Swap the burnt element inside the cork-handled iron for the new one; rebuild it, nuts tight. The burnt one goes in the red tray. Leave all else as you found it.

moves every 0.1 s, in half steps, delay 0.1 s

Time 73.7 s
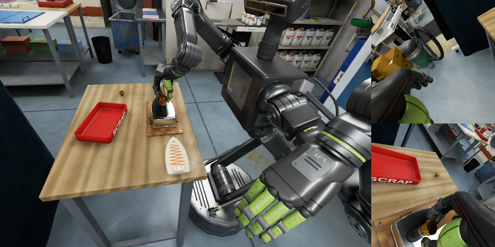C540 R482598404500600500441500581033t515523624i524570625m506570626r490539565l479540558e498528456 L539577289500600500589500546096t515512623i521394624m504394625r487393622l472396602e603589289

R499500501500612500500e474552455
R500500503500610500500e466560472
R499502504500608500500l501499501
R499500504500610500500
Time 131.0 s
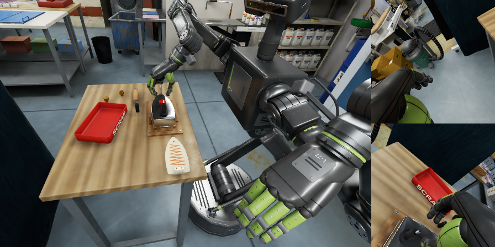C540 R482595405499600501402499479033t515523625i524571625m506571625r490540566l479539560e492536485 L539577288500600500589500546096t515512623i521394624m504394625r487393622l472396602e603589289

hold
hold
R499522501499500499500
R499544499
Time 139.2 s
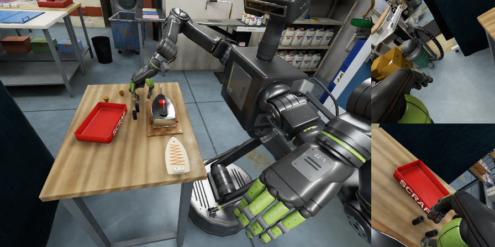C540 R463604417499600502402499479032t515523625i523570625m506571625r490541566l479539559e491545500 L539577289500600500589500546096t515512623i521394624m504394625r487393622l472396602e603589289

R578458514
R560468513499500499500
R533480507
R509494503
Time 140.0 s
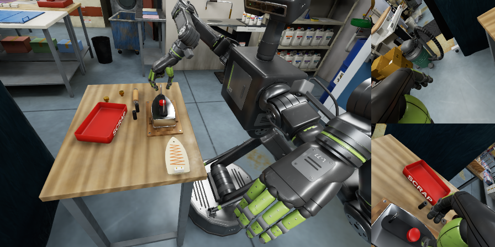C540 R478596420500600500402500479033t515523625i523571625m506571625r490541566l479539559e495540502 L539577289500600500589500546096t515512623i521394624m504394625r487393622l472396602e603589289

R500542503500502500500
R499554501
R499556501
R501552501
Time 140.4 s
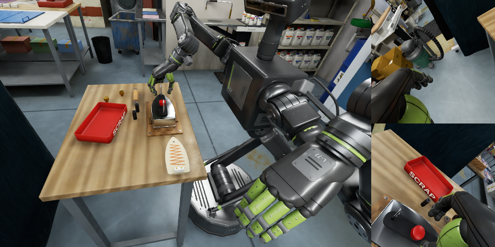C540 R478605420500600500402500480044t515518625i523576625m506577625r490541566l479539559e492544501 L539577289500600500589500546096t515512623i521394624m504394625r487393622l472396602e603589289

R501542501
R500530503
R500518503
R500508503
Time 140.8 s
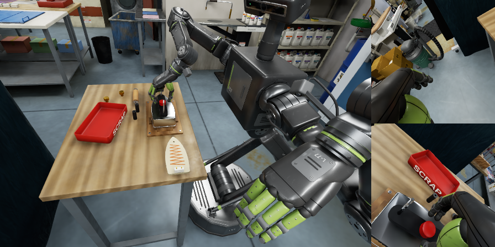C540 R478613420500600500402500480044t515518625i523576625m506577625r490541566l479539559e490548500 L539577289500600500589500546096t515512623i521394624m504394625r487393622l472396602e603589289

R500502503
hold
hold
Rt500514500i500488500m500489500
hold
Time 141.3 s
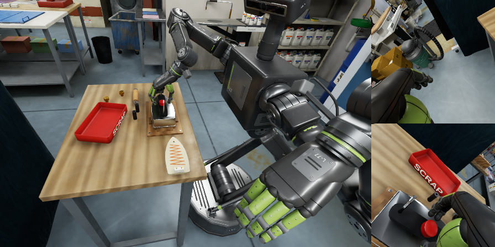C540 R478614420500600500402500480043t515518625i523576625m506576625r490541566l479539559e489548500 L539577289500600500589500546096t515512623i521394624m504394625r487393622l472396602e603589289

Rt500509500i500488500m500488500
Rt500500499i500499500m500495500
Rt501506498i500497499m500499499
Rt502516496i499495498m500497498r500500498l500500498
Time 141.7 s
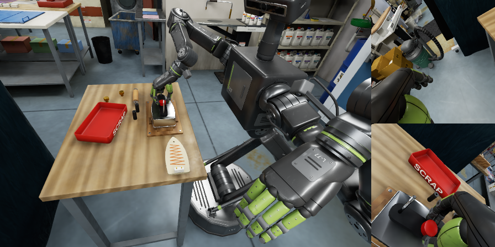C540 R478614420500600500402500480025t515526625i524566626m506565626r490541566l479539559e489548500 L539577289500600500589500546096t515512623i521394624m504394625r487393622l472396602e603589289

Rt502523493i499490497m500493497r500500497l501500497
Rt502522493i498489497m500491497
Ri498488496m500490496r500500497l501501497
Rr500500497
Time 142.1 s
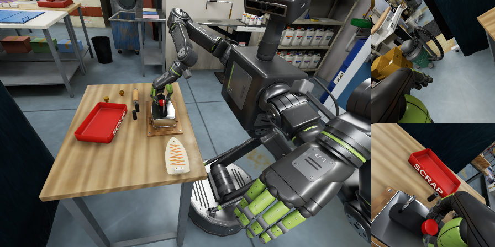C540 R478614420500600500402500480022t515530624i524566626m506566625r490541563l479539557e489548500 L539577289500600500589500546096t515512623i521394624m504394625r487393622l472396602e603589289

Rl500500498
Rr500500497l500500498
hold
R501496501r500501497l500501498
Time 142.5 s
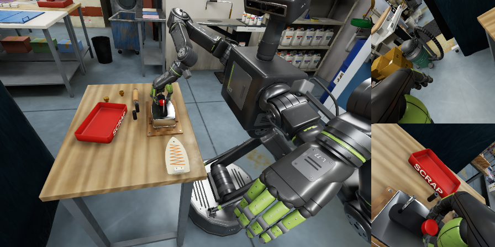C540 R478614420500600500402500480021t515529624i524566625m506566625r491540559l479540553e489548500 L539577289500600500589500546096t515512623i521394624m504394625r487393622l472396602e603589289

R501490501
R500482503e507484501
R500476503r499501499l500501499
R501478501
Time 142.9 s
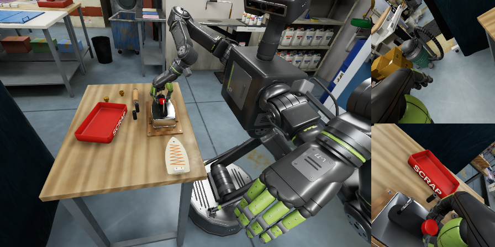C540 R478611420500600500402500480021t515529624i524566625m506566625r490542557l478541552e491546500 L539576289500600500589500546096t515512623i521394624m504394625r487393622l472396602e603589289

hold
R499496501
hold
hold
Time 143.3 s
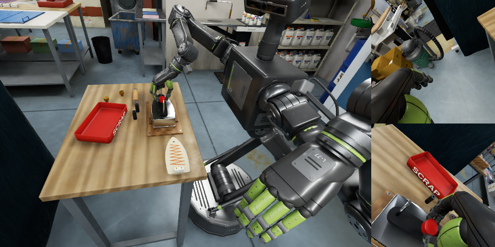C540 R478610420500600500402500480021t515529624i524566625m506566625r490542557l478541551e491545500 L539577289500600500589500546096t515512623i521394624m504394625r487393622l472396602e603589289

R500470503
R500440503
R493418504
R480416512
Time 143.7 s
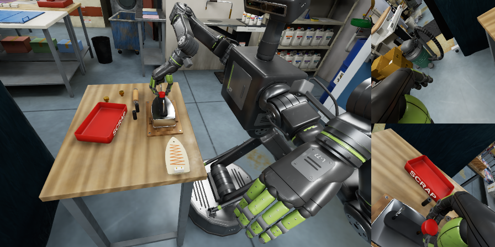C540 R478599420500600500402500480021t515529624i524566625m506566625r490542557l478541551e494541502 L539577289500600500589500546096t515512623i521394624m504394625r487393622l472396602e603589289

R451454525
R423502537
R412534543499500499500e501538534
R413546541
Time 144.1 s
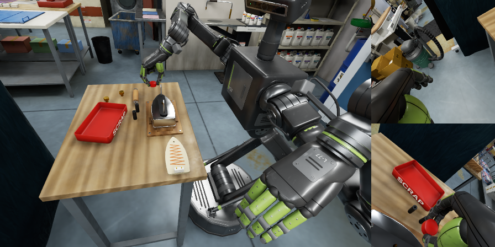C540 R464596427500600500402501480021t515529624i524566625m506566625r490542557l478541551e496545509 L539577289500600500589500546096t515512623i521394624m504394625r487393622l472396602e603589289

R414550540
R416548538
R416548538
R416548541
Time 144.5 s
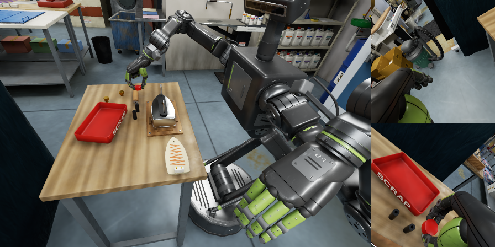C540 R445607434501600500402501480021t515529624i524566625m506566625r490542557l478541551e494554513 L539577288500600500589500546096t515512623i521394624m504394625r487393622l472396602e603589289

R414550542499498501500
R417552540
R426562534e489528495
R440570528
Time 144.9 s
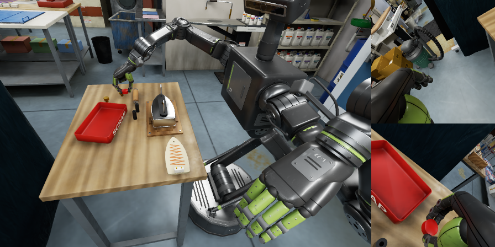C540 R427619442501600499402501479021t515529624i524566625m506566625r490542557l478541551e492561513 L539576289500600500589500546096t515512623i521394624m504394625r487393622l472396602e603589289

R464572518
R485568507
R497550503
R501530501
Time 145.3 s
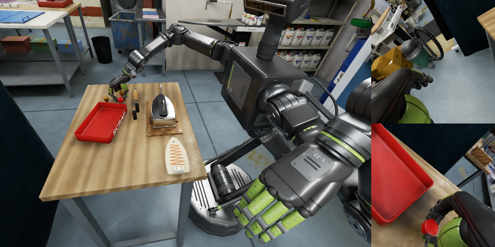C540 R421633445501600499402501479021t515529624i524566625m506566625r490542557l478541551e490568512 L539577289500600500589500546096t515512623i521394624m504394625r487393622l472396602e603589289

R503512500
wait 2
R501504501
Rt503516496i499491498m499493498r500501499
Rt501506499i500497499m500498499
Rt500499500i500501500m500501500r500499500
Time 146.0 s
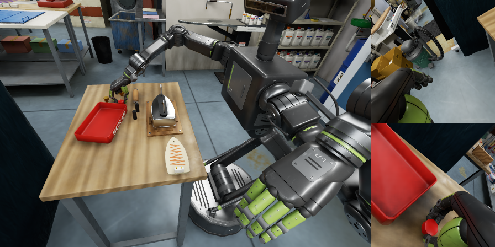C540 R421634445500600499402500479022t514529624i524566625m506566625r490543556l478542551e490568511 L539577289500600500589500546096t515512623i521394624m504394625r487393622l472396602e603589289

Rt500497500i500503500m501503500r500499500
Rt500495500i499505500m500504500
Rt500487500i499511500m500510500r500498503l500499501
Rt501486500i500511500m500511500r500499506l501498505
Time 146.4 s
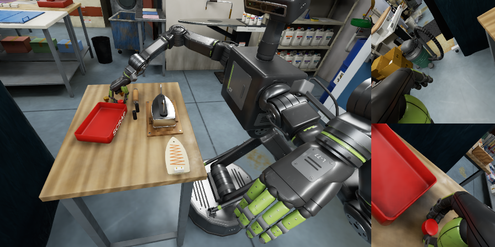C540 R421635444500600499402500479028t514527624i523570625m506570625r490542556l478541551e490568511 L539577289500600500589500546096t515512623i521394624m504394625r487393622l472396602e603589289

Rt501487500i500510500m500510500l500499504
Rt501491500m500507500r500500503l500499503
Rt501495500i500504500r500500502l500500502
Rt500506500i500499500m500500501r500500504l501499504
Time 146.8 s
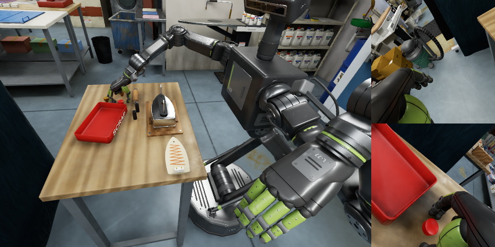C540 R421635444500600499402500479053t515512624i523580625m506581625r490540562l478540556e490568511 L539577289500600500589500546096t515512623i521394624m504394625r487393622l472396602e603589289

Rt501517499i500494500m500494500r500500501l501500501
Rt501525496i500489499m500490498r500501498l501501498
Rt501522496i499490499m500489498r500500497l501500497
Rt500510498i499492499m500492499r500500497l501500498
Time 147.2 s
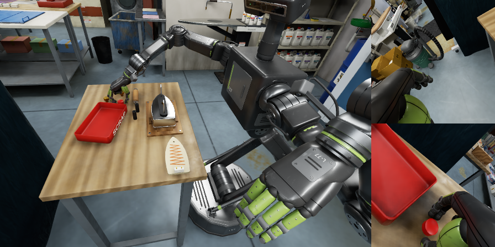C540 R421635444500600499402500479027t516531622i523573625m506574624r490541563l479540556e490568511 L539577289500600500589500546096t515512623i521394624m504394625r487393622l472396602e603589289

Rt499482503i501504501m500504502r500499503l500500502
Rt499479503i501506501m500505502r500500504l500500502
Rt499482502i501507501m500506502
Rt499489501l500500502
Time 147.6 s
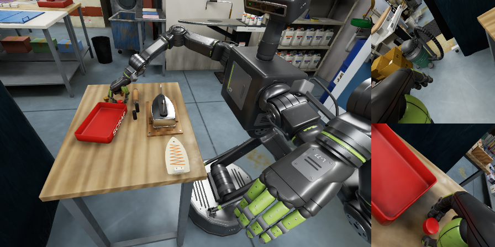C540 R421634444500600499402500479041t515519624i524576625m506575625r490540565l479539557e490568511 L539577289500600500589500546096t515512623i521394624m504394625r487393622l472396602e603589289

R503500503t499493500i500503500r500500501
R503478503t500496500i500501500m500503501
R504448501t500502500i500499500
R520424491t500505500i500497500m500500499
